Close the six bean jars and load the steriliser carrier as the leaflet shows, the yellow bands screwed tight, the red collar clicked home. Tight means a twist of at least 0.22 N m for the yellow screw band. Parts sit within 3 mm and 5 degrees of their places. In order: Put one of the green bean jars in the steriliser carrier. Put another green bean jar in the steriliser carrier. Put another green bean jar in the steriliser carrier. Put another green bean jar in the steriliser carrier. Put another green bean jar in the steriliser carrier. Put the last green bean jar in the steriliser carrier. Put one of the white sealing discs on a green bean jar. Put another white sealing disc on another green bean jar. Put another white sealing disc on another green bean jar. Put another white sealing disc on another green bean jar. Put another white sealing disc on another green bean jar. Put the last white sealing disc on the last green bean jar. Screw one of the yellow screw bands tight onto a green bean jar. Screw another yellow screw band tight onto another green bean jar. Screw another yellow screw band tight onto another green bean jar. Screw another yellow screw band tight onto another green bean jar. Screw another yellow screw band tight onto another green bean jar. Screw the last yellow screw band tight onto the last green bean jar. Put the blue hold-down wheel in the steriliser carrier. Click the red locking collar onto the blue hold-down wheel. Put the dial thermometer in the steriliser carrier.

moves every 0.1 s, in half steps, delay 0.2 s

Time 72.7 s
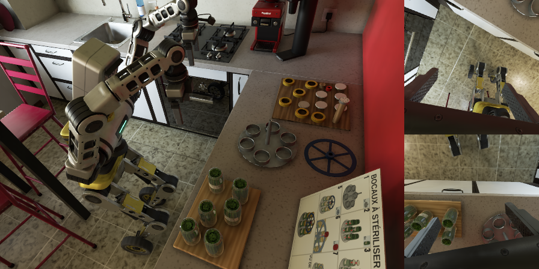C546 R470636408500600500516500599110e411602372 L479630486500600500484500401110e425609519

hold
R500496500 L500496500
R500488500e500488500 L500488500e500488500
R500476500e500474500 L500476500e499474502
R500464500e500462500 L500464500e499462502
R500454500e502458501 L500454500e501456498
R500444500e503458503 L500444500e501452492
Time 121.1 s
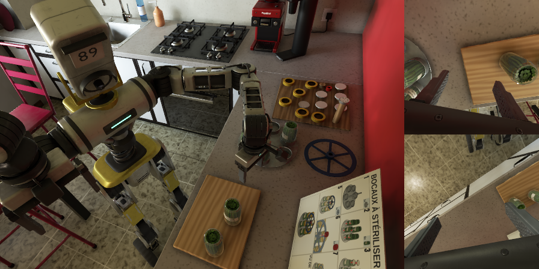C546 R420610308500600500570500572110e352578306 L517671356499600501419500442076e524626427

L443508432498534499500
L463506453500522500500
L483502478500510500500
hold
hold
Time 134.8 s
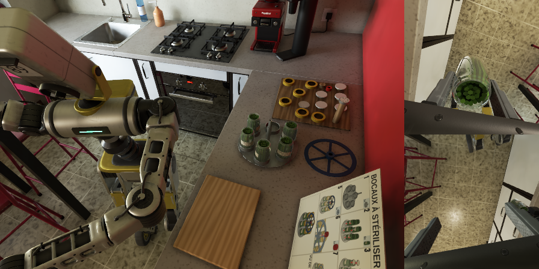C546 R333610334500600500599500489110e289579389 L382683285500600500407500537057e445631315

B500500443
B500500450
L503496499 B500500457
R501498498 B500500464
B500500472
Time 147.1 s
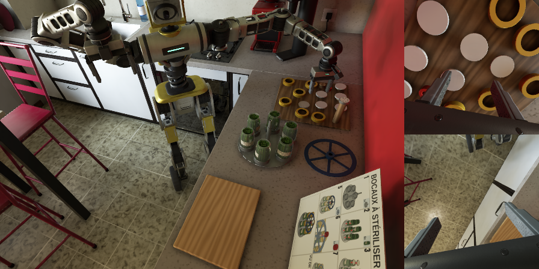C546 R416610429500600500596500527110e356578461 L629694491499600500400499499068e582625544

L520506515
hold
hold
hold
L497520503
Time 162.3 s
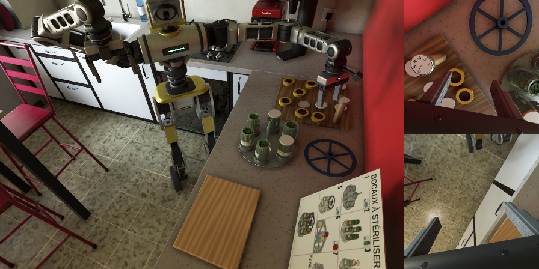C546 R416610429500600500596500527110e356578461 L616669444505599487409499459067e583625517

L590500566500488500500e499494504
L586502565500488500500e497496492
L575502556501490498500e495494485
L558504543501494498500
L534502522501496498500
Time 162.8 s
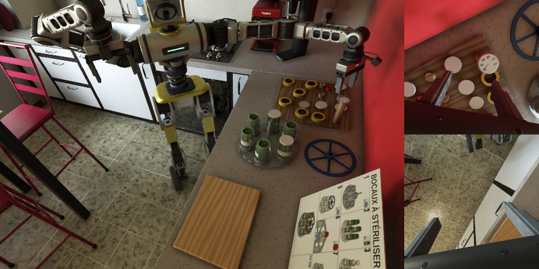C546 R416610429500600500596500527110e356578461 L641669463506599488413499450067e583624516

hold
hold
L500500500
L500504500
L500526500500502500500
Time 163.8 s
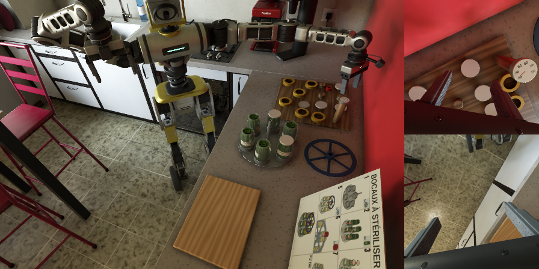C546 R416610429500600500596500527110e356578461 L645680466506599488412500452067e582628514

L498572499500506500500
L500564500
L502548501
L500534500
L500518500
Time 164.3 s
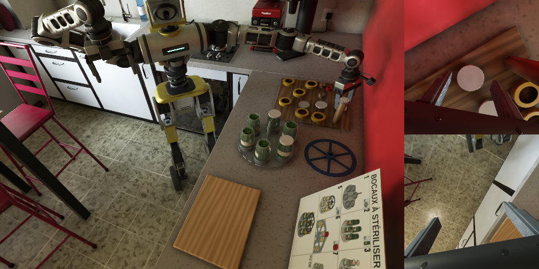C546 R416610428500600500596500527110e356578461 L645699466506599488410500456067e581635511

hold
hold
hold
L500500500500500500471
hold
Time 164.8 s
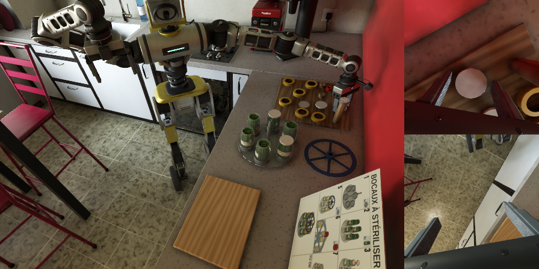C546 R416610429500600500596500527110e356578461 L645702466506599488410500456066e581636510

hold
hold
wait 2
L500466500
L498430499
L494402498
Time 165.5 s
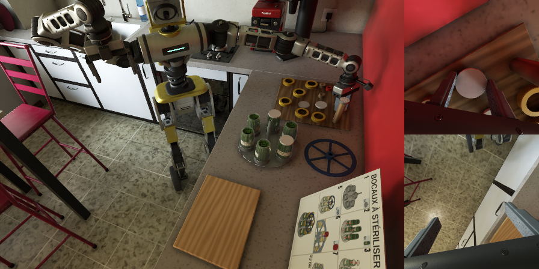C546 R416610428500600500596500527110e356578461 L645698466506599488410500456051e581635511

L488392493e510452523
L483392489500502500500
L474404483
L453434468499502502500
L430466455499504502500
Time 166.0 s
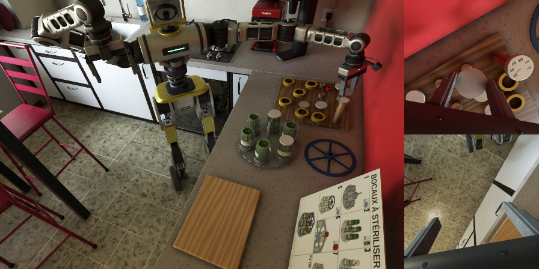C546 R416610429500600500596500527110e356578461 L641673464506599487410500457051e583625518

L413488443502506501500
L406498439500506500500
L402504437499506502500
L404508438
L404514438499504502500
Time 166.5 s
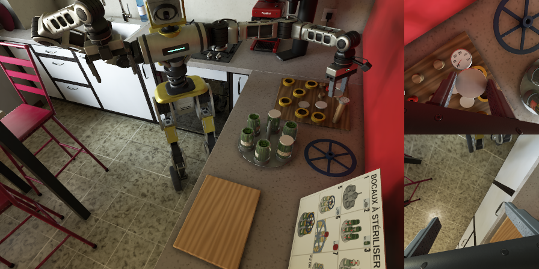C546 R416610429500600500596500527110e356578461 L619669450506599487408501461051e583625520

L405516436500506500500
L405516436500506500500e494502461
L404516438499506502500e492500456
L404514438499506502500
L407514441500506500500
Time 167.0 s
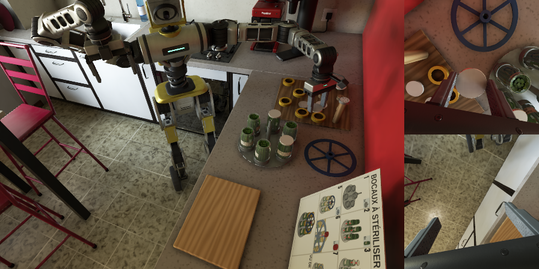C546 R416610429500600500596500527110e356578461 L591673431505599487406500465051e582626511

L418514447500504500500
L435512459500504500500
L464506477
L489502491
hold
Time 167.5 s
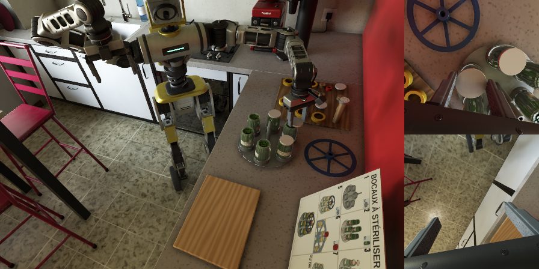C546 R416610428500600500596500527110e356578461 L575676421505599487405501469051e578628499

hold
L496512516
L492524531
L493526527
L497520514
L499516504
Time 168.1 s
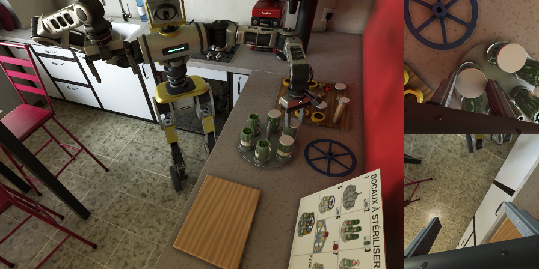C546 R416610429500600500596500527110e356578461 L574679424505599487405500468051e580629504

L499516502
hold
hold
hold
L500500500500500500516
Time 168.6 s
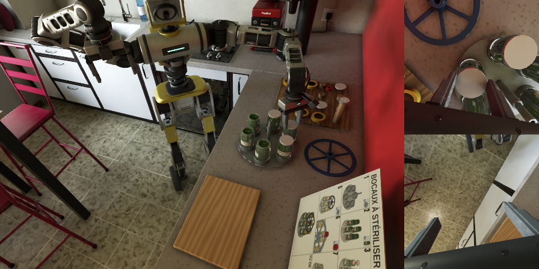C546 R416610429500600500596500527110e356578461 L574682425505599487405500469051e580630504

hold
hold
hold
L502496501
L505476504
L513458512
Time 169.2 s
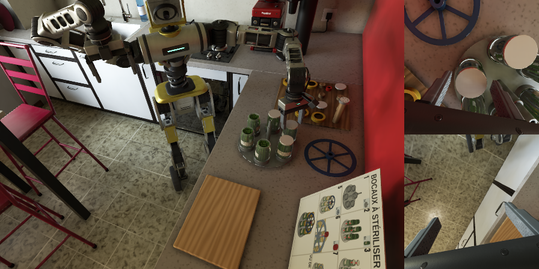C546 R416610429500600500596500527110e356578461 L574682426505599487405500468067e580630504

L535462531504498501500e508482527
L556482553506498502500e513486544
L570500567506498502500e514492557
L572512572506498502500e511498563
L573522570506498502500e508498555
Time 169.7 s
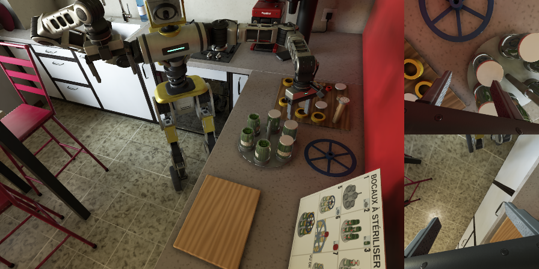C546 R416610429500600500596500527110e356578461 L586676437503599490406500467067e582627513

L571532570506498502500
L572536568506498502500
L572536568506498502500
L572538568
L571538570506498500500
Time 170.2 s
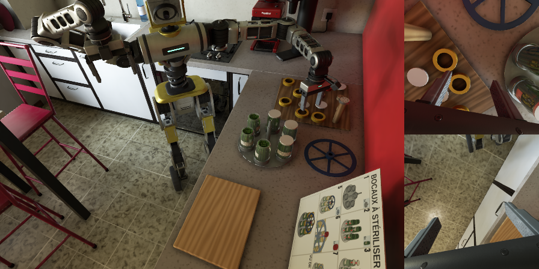C546 R416610429500600500596500527110e356578461 L603684454501600494406499466067e583627527

L571536570506498500500
L568536566506498502500
L559532558
L547524545504500500500
L526512526503500499500
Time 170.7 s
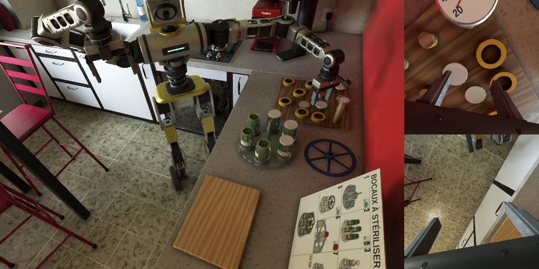C546 R416610429500600500596500527110e356578461 L621693472499600499407499464067e583628533

L508504507
hold
hold
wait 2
L499500497
hold
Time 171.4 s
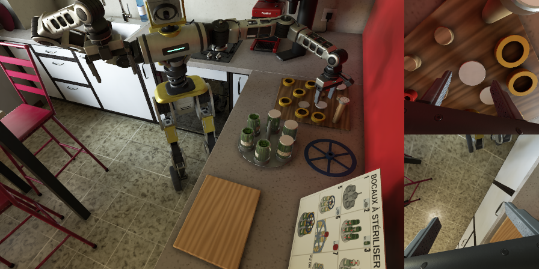C546 R416610429500600500596500527110e356578461 L625695475500600500407500464067e583628533

hold
hold
L500520500
L500538500
L500540500
L501528503
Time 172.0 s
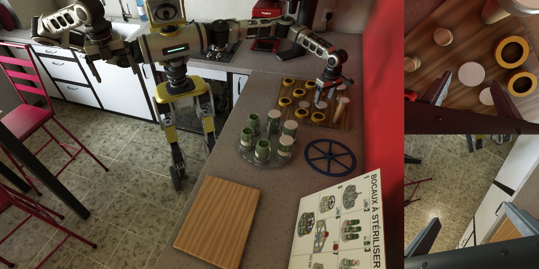C546 R416610429500600500596500527110e356578461 L624698475500600500407500465067e583629532

L499514502
L500506500
hold
hold
L500500500500500500471
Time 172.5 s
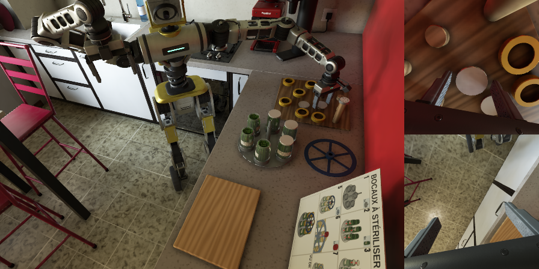C546 R416610429500600500596500527110e356578461 L625703475500600500407500464067e583630531

hold
hold
hold
hold
hold
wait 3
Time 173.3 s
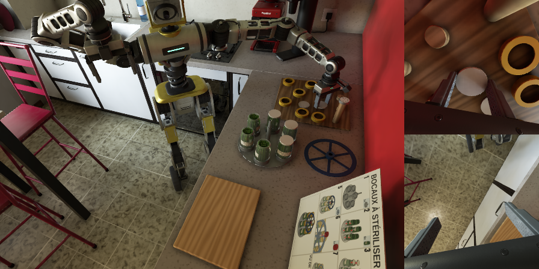C546 R416610429500600500596500527110e356578461 L625703475500600500407500464051e583630531

hold
L490474492
L477448478
L454442458
L434452439
L425458429
L424460426e502492462
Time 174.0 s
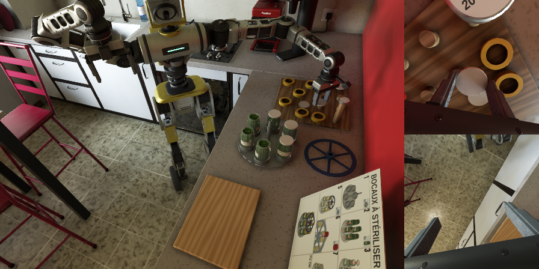C546 R416610429500600500596500527110e356578461 L614691464500600500407500464051e583628531

L425458429e500490457
L425458429e498494452
L423460428e495500442
L423460428
L423460428
